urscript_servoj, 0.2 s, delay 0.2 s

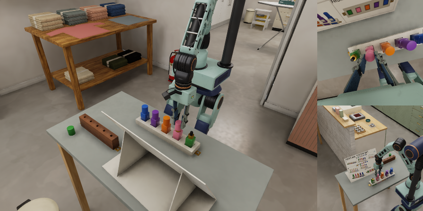R joints -43 27 -21 121 17 34 9, 399 169 119, 0 0 -100, 1 -100 0, 31. Torso joints 410. Base. Camera 994 540 701, -63 -52 -58, -65 76 2
servoj([-0.7455, 0.4742, -0.3686, 2.1194, 0.3030, 0.5972, 0.1542])
rq_move(199)
set_torso([0.410])
set_base([0.000, 0.000, 0.0000])

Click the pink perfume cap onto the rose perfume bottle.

servoj([-0.7323, 0.4965, -0.3536, 2.1225, 0.3174, 0.5712, 0.1416])
rq_move(221)
